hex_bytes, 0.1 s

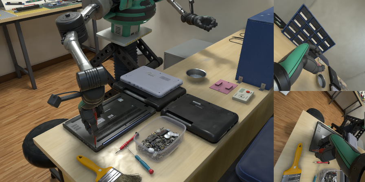R -145 497 596, 19 97 -13, -49 21 84, 10, tips 16 33 124, 24 58 126, 6 56 125, -10 44 56, -22 42 50. L 365 377 1314, -19 2 -98, -98 3 20, 42, tips 15 -18 124, 23 -75 126, 6 -75 125, -10 -40 66, -21 -39 60. Base. Camera 584, -1 51 86, 100 2 0

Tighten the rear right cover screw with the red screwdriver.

80080080080882889EFE78008008008008008008008008008008008008008008008008008008008008008FE800800800800800800800800800800800800800800800800800800
